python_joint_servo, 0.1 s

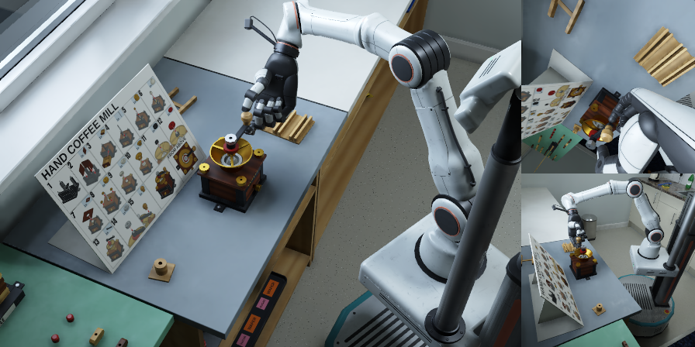R joints 2 29 84 5 115 17, 576 215 170, -42 90 -6, 3 -5 -100, 35, tips 22 27 162, 22 105 164, 9 62 106, -14 57 94, -30 56 85. Torso joints 346. Base. Camera -442 979 1389, 52 -42 -74, -63 -78 -1
arm.servo_j([0.033, 0.508, 1.461, 0.091, 1.999, 0.298])
arm.gripper.move(0.035)
arm.move_thumb(0.022, 0.027, 0.162)
arm.move_index(0.022, 0.105, 0.164)
arm.move_middle(0.009, 0.062, 0.106)
arm.move_ring(-0.014, 0.057, 0.094)
arm.move_little(-0.030, 0.056, 0.085)
torso.move(0.346)
base.move(0.000, 0.000, 0.000)

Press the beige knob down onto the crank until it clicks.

arm.servo_j([0.032, 0.507, 1.461, 0.091, 1.998, 0.299])
arm.move_index(0.022, 0.106, 0.164)
arm.move_little(-0.030, 0.056, 0.084)
